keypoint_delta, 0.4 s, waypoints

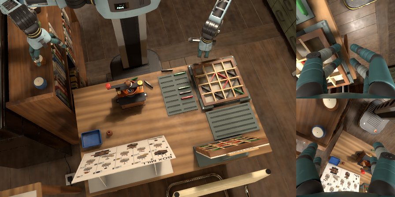R -447 879 559, 0 100 0, 73 0 68, 112, tips 19 -66 131, 19 66 131, -19 66 131, -19 -66 131. L 279 1160 719, 0 100 1, 12 -1 99, 17, tips 19 17 131, 19 -17 131, -19 -17 131, -19 17 132. Base. Camera 1232, -2 93 36, 100 2 0

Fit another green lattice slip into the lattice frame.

R500500499r500500500 L389516408486500493509499503t500500500i500500500m500500500r500500500 B500500500
